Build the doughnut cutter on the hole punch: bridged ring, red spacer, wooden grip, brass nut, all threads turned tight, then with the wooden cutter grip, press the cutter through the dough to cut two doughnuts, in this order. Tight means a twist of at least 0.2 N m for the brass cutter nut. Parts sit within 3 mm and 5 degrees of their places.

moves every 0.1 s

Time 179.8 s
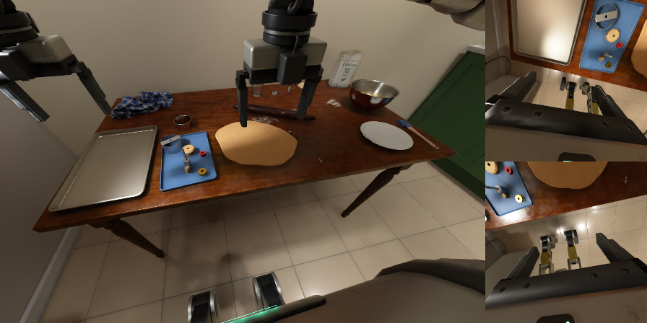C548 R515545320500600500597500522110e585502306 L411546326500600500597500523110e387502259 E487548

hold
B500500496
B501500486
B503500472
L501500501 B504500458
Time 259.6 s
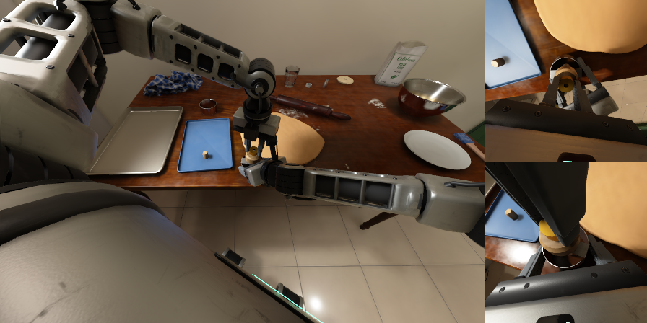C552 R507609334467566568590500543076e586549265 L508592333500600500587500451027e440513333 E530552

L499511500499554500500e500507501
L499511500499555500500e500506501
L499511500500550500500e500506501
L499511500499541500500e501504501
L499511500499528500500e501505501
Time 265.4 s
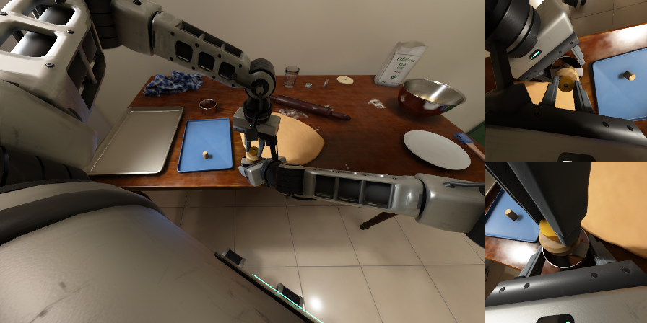C552 R507609334467566568590500543076e586549265 L508592333500600500413500550028e441511333 E530552

L498511500500554500500
L498511500500554500500
L498511501500551501500
L498511501500546501500
L498511501500535500500
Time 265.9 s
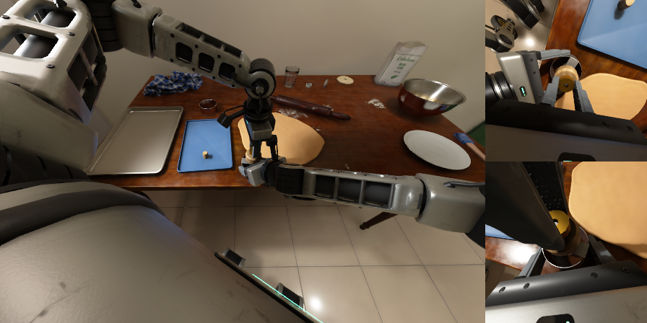C552 R507609334467566568590501543076e586549265 L508592333500600500490500599028e441512333 E530552

L498511501500524500500e502503501
L498511501500519501500
L498511501500519501500
L498511501500519500500
L498511501500518500500
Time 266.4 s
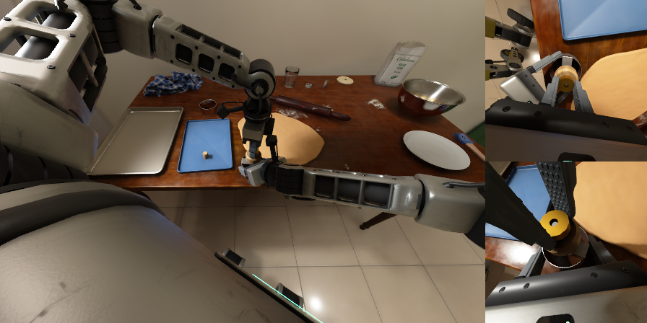C552 R507609334468566568590500543076e586549265 L508592333500600500529500596028e441512333 E530552

L499511501501518500500
L499512500501518500500
L498512501500518500500
L498512501500518500500
L498512501500518500500
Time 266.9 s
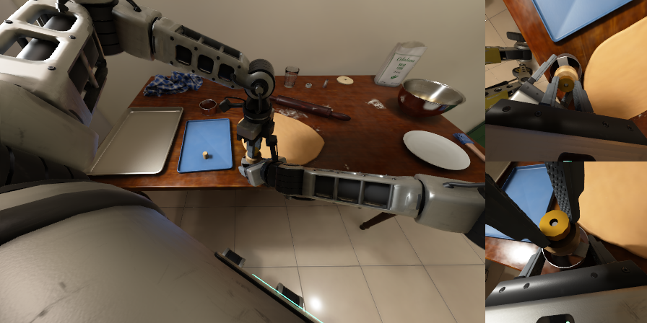C552 R507609334468566568590500543076e586549265 L508592333501600500558500581028e440513334 E530552

L498512501501518500500
L498512501501518500500e502501500
L498512501500519501500
L499512501500519501500
L498512501501518500500
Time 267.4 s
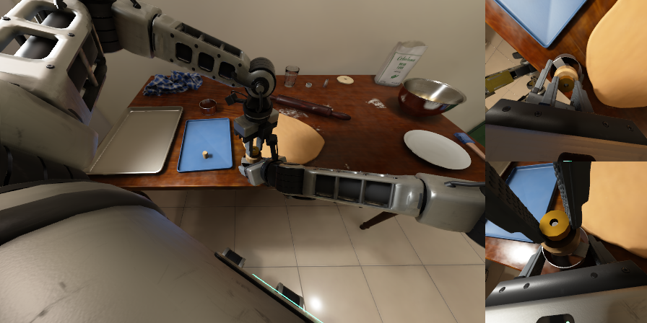C552 R507609334468566568590500543076e586548265 L509592333500600500582500557028e441512333 E530552

L498512501501518500500
L498512501500518500500
L498512501500518500500
L498512501501518500500
L499512501501518500500
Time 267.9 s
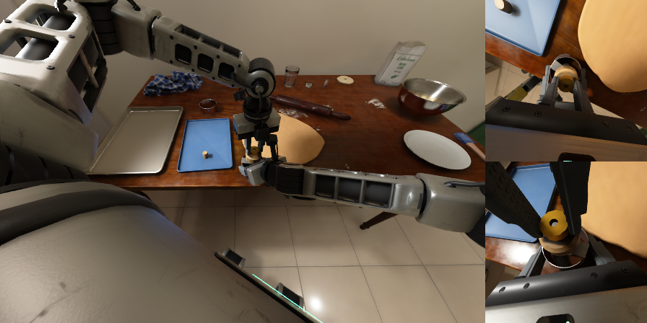C552 R507609334468566568590500543076e586548265 L508592333500600500596500527028e440513334 E530552

L499512501500518500500
L498512501500519500500
L498512501501519500500
L499512501501518500500e502502501
L499512501500518500500
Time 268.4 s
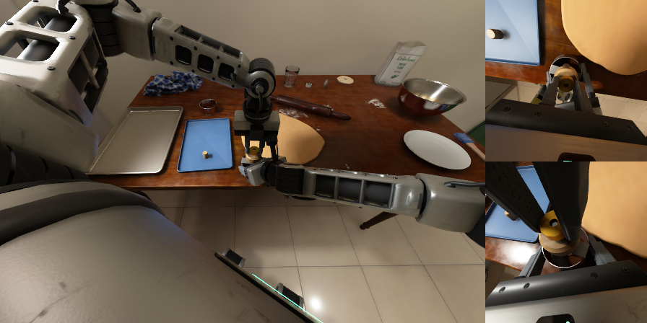C552 R507609334468566568590500543076e586549265 L508592333500600500600500493028e440513334 E530552

L499512501500518500500
L499512501500518500500
L499512501500518500500
L499512501500518500500
L499512501500519500500
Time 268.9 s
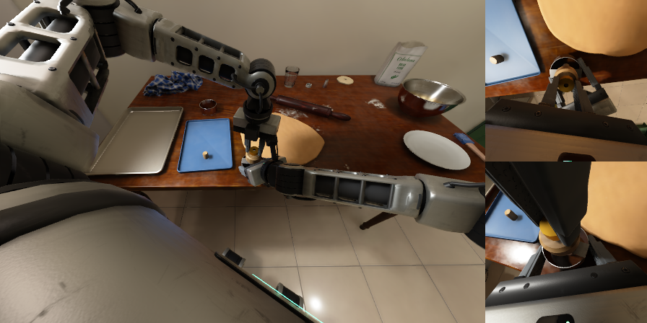C552 R508609334468566568590500543076e586549265 L508592333500600500592500461028e440514334 E530552

L499512501500519499500
L499512501500518499500
L499512501500518500500
L499512501500518500500e502503501
L499512501500518500500e501503501
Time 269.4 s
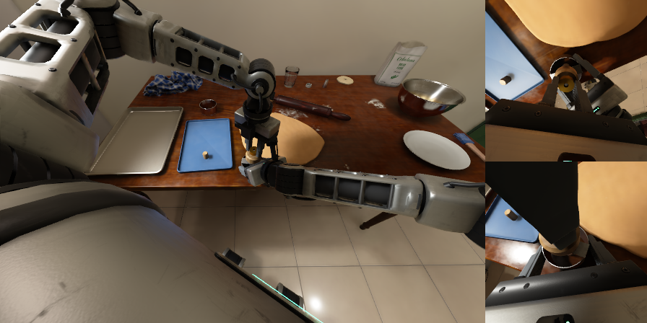C552 R507609334468566568590500543076e586549265 L508592333500600500574500433028e440514334 E530552

L499512500500518500500e501504501
L499512500500518500500e501505501
L499512501500519500500e500505501
L499512501500519500500e500505501
L499512500500518500500e500505501
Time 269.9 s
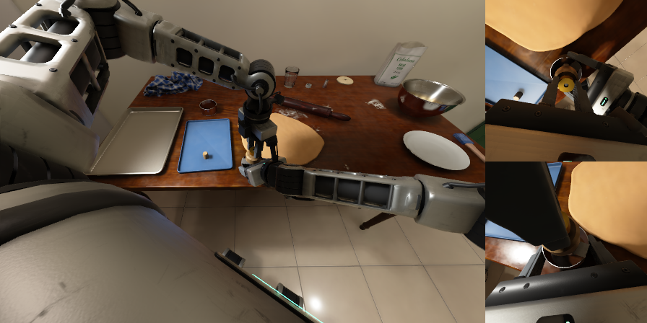C552 R508610334468566568590500543076e586549265 L508592333500600500547500412028e440515334 E530552

L499512500500518500500e502505501
L499512500500518500500e500505501
L499512500500517500500e500506501
L499512500500511500500e501503500
Le501505501
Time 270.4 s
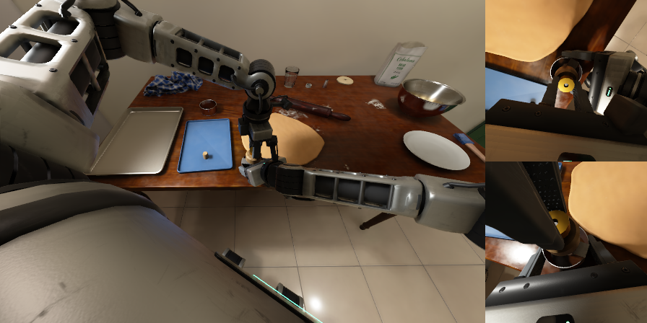C552 R508609334468566568591500543076e586549265 L508592333500600500521500402028e440514334 E530552

hold
hold
L499512500500505500500
L499512500500509500500
hold
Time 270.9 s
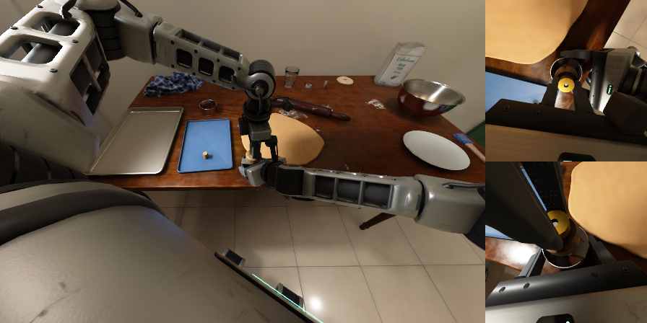C552 R508610334468566568591500543076e586549265 L508592333500600500514500401028e440515334 E530552

hold
L499512500500501500500
hold
hold
L499506500
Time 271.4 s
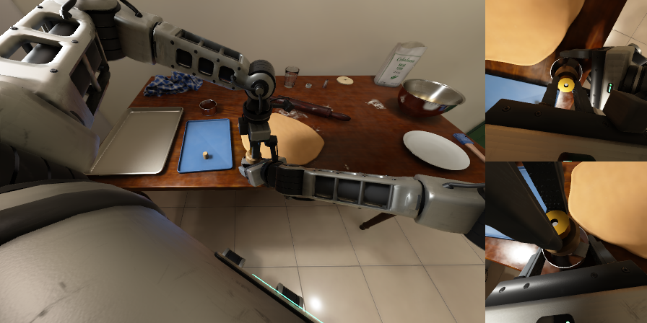C552 R508610334468566568591500543076e586549265 L508592333500600500512500401028e440515334 E530552

L499501500499500500510
L499500500500500500509
hold
hold
L500500500500498500500
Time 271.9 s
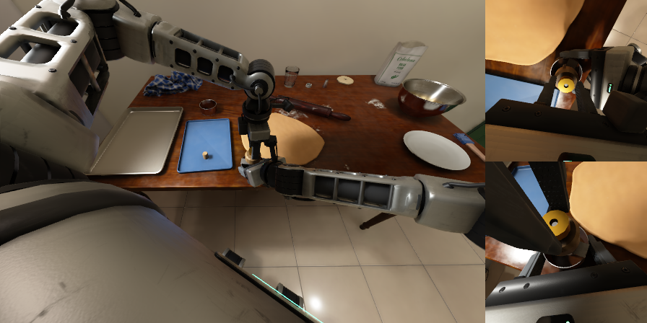C552 R507610333467566568590500543076e586549265 L508592332500600500512500401037e439515333 E530552

L500500500500487500500
L500500500500474500500e501496499
L500501500500461500500
L500500500500453500500
L500500500500449500500
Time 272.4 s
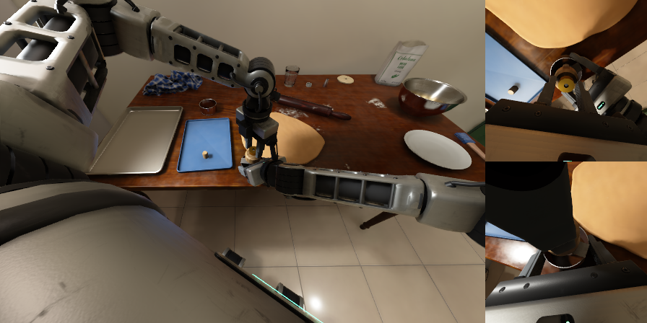C552 R507609333467566568590500543076e586548265 L508591333500600500569500428037e440513333 E530552

L500500500500448500500e501497500
L500501500500448500500
L500500500500449499500
L500501500500449500500e500498500
L500500500500448500500
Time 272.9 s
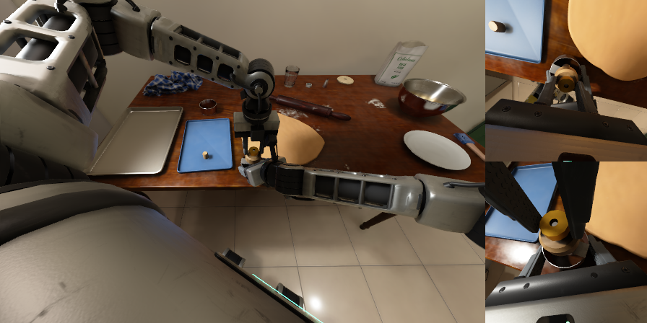C552 R507609333467566568590500543076e586549265 L508592333500600500599500516037e440513333 E530552

L500500500500448500500e502495499
L500500500500448500500
L500500500500448500500
L500500500500448500500
L500500500500448500500e501497500
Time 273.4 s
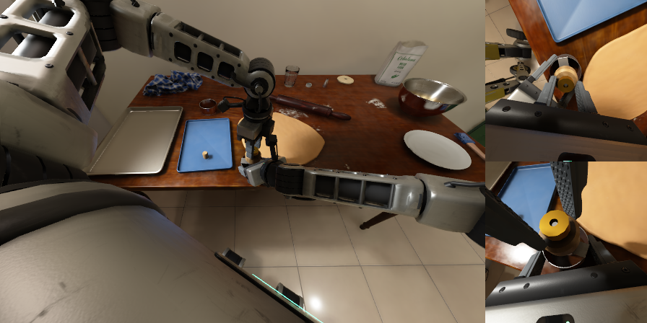C552 R507609333467566568590500543076e586549265 L508592333500600500542500591037e441511333 E530552

L500500500500448500500
L500500500500449500500
L500501500500449500500e502496499
L500501500500448500500
L500500500500448500500
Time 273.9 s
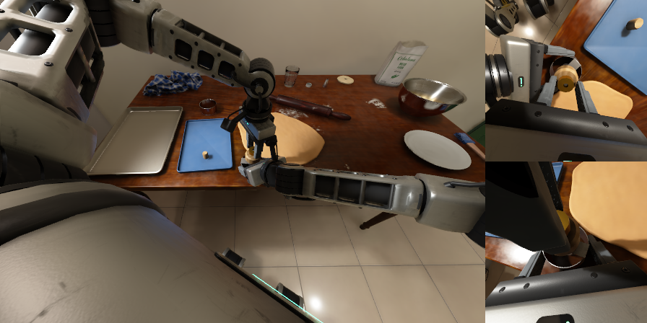C552 R507609333467566568590500543076e586549265 L508592333500600500449500586037e441510333 E530552

L500500500500448500500
L500500500500450500500e503494499
L500500500500457500500
L500500500500467500500
L500500500500481500500
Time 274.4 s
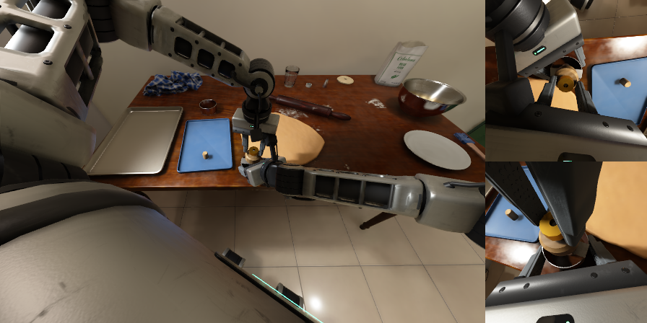C552 R507609333467566568590500543076e586549265 L508592333500600500403500526037e442508332 E530552

hold
hold
hold
L500500500500500500463
hold
hold
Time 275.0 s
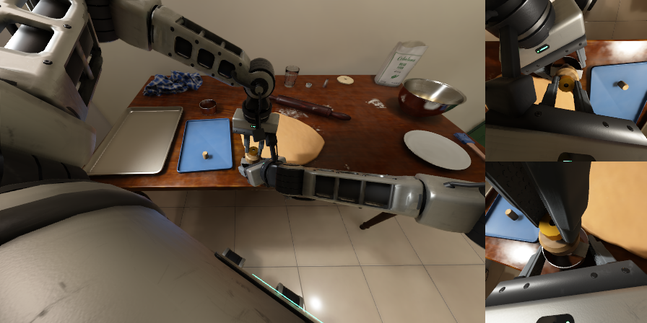C552 R507609333467566568590500543076e586549265 L508592333500600500403500523028e442508332 E530552

hold
L500503500500504500500
L500509500500510500500
L500512500500518500500
L499512500500526500500
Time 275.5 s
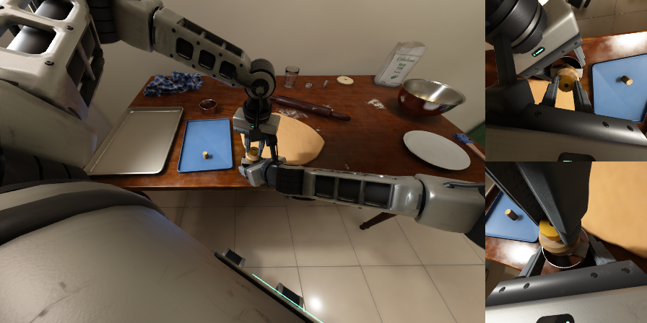C552 R507609334467566568590500543076e586549265 L508592333500600500407500537028e442509333 E530552

L499512500500535500500
L498512500500545500500e501505501
L498512500500551500500
L498512500500553501500
L498512500500548501500
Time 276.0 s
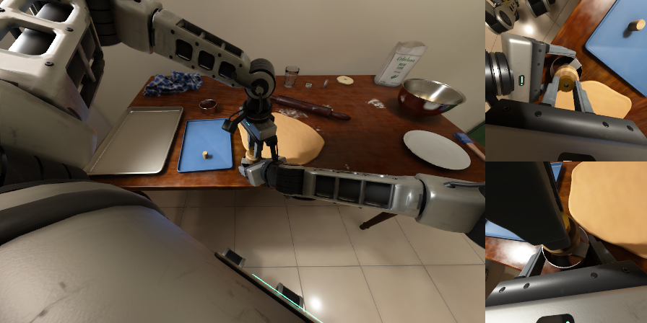C552 R507609334467566568590500543076e586549265 L509592333500600500464500593028e442510333 E530552

L498512501500539501500
L498512501500530500500
L498512501500523500500
L498512501500519501500e503502501
L498512501500518501500
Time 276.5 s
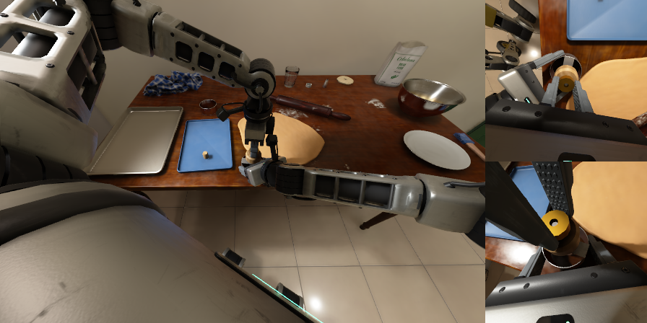C552 R507609334468566568590500543076e586549265 L509592333500600500517500599028e441511333 E530552

L498512501500518500500
L498512500500518500500
L498512500501518501500
L498512501500518501500
L498512501500518500500
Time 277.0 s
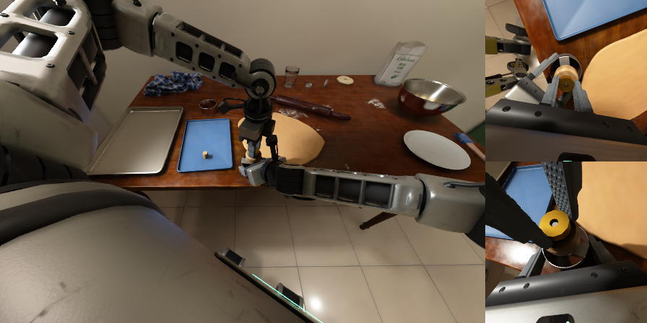C552 R507609334468566568590500543076e586549265 L509592333500600500548500588028e441511333 E530552

L498512501501518500500
L498512501500518500500
L498512501500518500500
L498512501501518500500e502503501
L498513501501518500500e502503501
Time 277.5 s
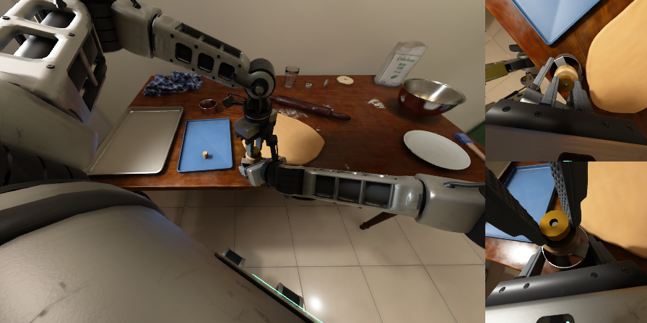C552 R507609334468566568590500543076e586549265 L509592333501600500574500567028e441512333 E530552

L498513501500518500500e502504501
L498513501500518500500
L498513501500518500500
L498513501500518500500
L498513501500517500500
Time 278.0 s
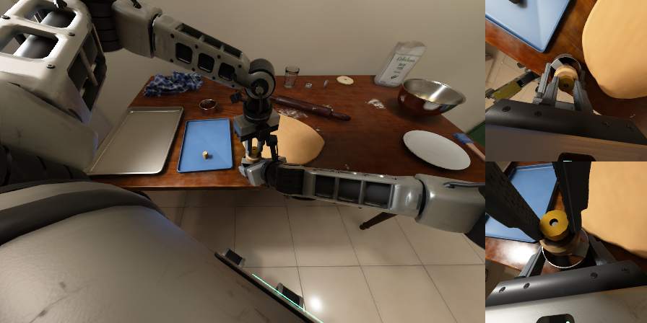C552 R508609334468566568590500543076e586549265 L509592333500600500590500543028e441512333 E530552

L498513501500517500500
L498513501500518500500
L498513501500518500500
L498513501500518500500
L498513501500518500500
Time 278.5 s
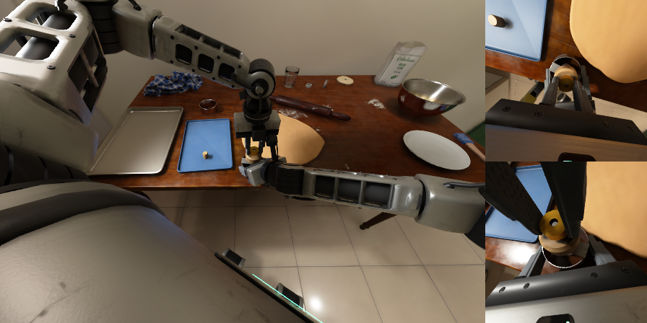C552 R508609334468565568590500543076e586549265 L509592333500600500600500508028e441513334 E530552

L498513501500518500500
L498513501500518500500
L498513501500518500500e502503501
L498513501500518500500
L498513500500518500500
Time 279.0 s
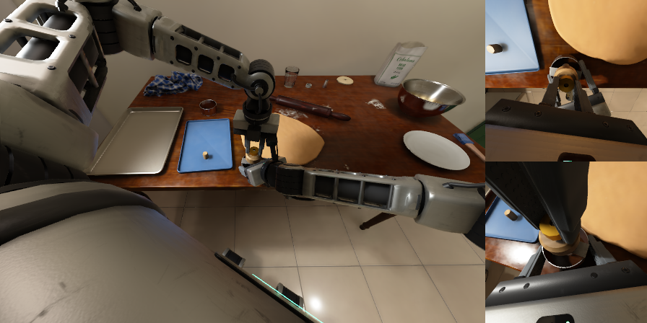C552 R508610334468565568590500543076e586549265 L508592333501600500597499475028e440513334 E530552

L498513500500518500500
L498513501500517501500
L498513501500517501500
L498513501500518500500
L498513500500518500500
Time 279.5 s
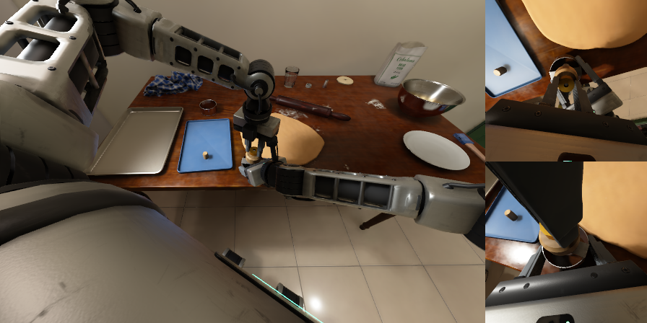C552 R508610334468565568590500543076e586549265 L508592333501600500584499446028e440514334 E530552

L499513500500518501500
L499513500499518501500
L498513501499518501500
L498513500500518501500e503504501
L498513500500518501500e503503501
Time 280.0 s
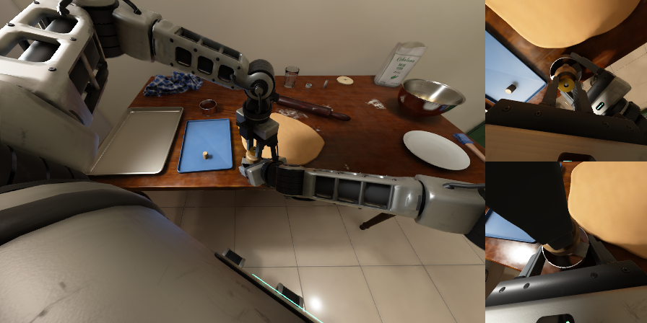C552 R508609334468565569591500542076e586549265 L509592333501600500562500422028e440514334 E530552

L498513500500518501500e503504501
L498513500500518501500e503504501
L498513500500518501500
L498513500500518501500
L498513500500519501500
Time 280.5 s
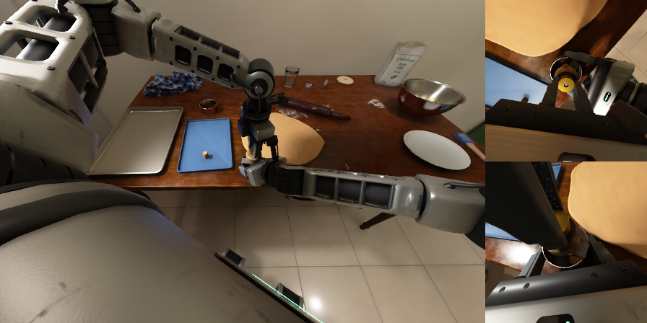C552 R508609334468565568591500542076e586549265 L509592333501600500534500406028e440513334 E530552

L498513500500517501500
L498513500500514501500
L498513500500510501500
hold
hold
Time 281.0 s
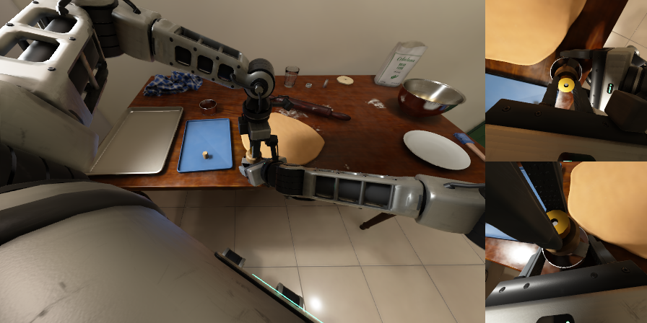C552 R508609334468565569591500542076e586549265 L509592333501600500514500401028e440514334 E530552

L498507500
L498501500500501501510
L499500500
hold
L500500500
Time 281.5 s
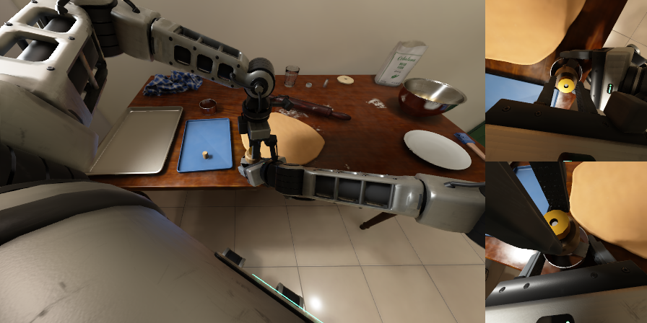C552 R507609333467566568590500543076e586549265 L508592332500600500513500401038e440514333 E530552

L499500500500498500500
L500500500500486500500
L500501500500472500500e502497500
L500501500500460500500
L500500500500451500500
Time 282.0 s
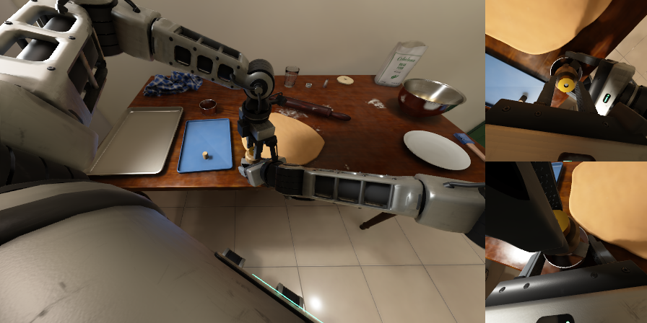C552 R507609333467566568590500543076e586549265 L508592333500600500549500413038e440513333 E530552

L500500500500446500500e501496499
L500500500500445500500
L500500500500446500500
L500500500500446500500
L500500500500446500500e502497500
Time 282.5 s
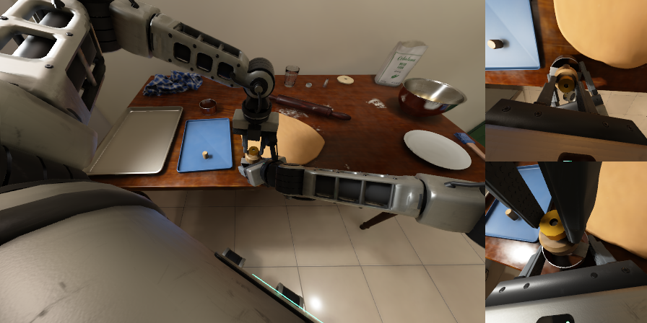C552 R507609333467566568590500543076e586548265 L508592333500600500600500495038e440512333 E530552

L500501500500446500500
L500500500500446500500
L500501500500445500500e502496499
L500500500500445500500
L500500500500446500500
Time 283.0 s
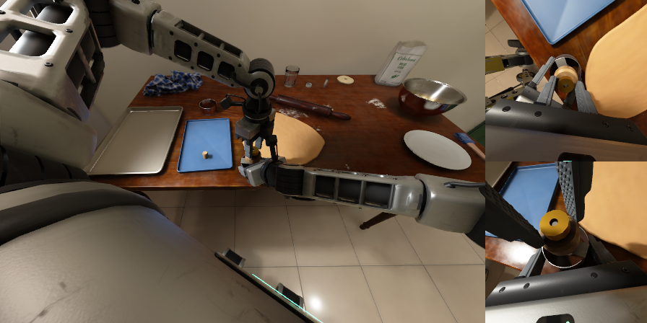C552 R507609333467565568590500543076e586549265 L508592333500600500556500583038e441510333 E530552

L500500500500446500500e502494499
L500500500500447500500
L500500500500455500500
L500501500500465500500
L500500500500480500500
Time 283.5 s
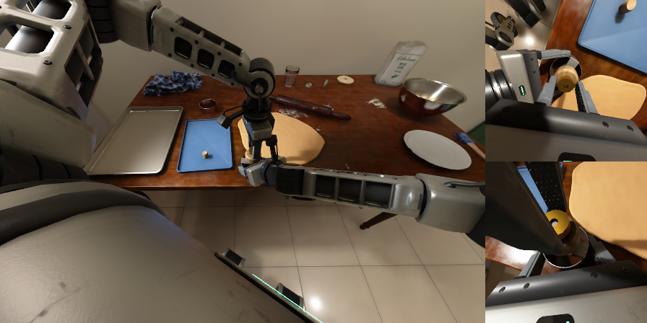C552 R507609333467566568590500543076e586548265 L508592333500600500478500598038e442508332 E530552

L500500500
hold
hold
L500500500500500500462
hold
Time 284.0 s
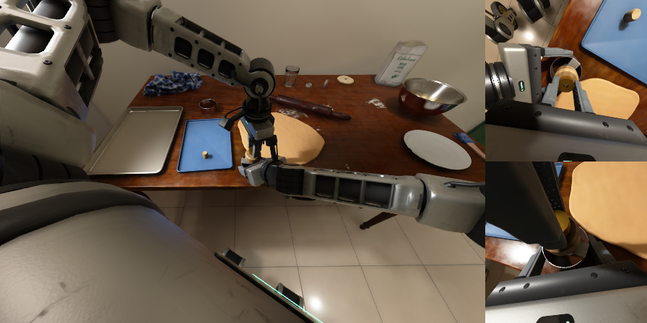C552 R507609333467566568590500543076e586549265 L508592333500600500467500594028e442508332 E530552

hold
hold
L500503500500504500500
L500509500500510500500
L500512500500517500500
